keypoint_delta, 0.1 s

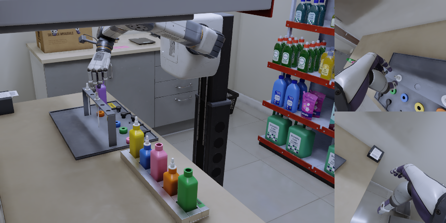R -499 316 1736, 0 100 0, -90 0 -43, 96, tips 15 -12 123, 21 106 124, 4 106 125, -13 107 122, -28 104 102. L -273 447 1290, 0 100 0, 21 0 98, 18, tips 15 -24 125, 15 -70 125, 6 -44 74, -10 -40 66, -21 -40 59. Base. Camera 640, 1 39 92, 100 -1 0

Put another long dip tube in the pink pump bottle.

R500500499t500500500 L501500499497500495499500504t500500500i500500500m500500500r500500500l500500499 B500500500
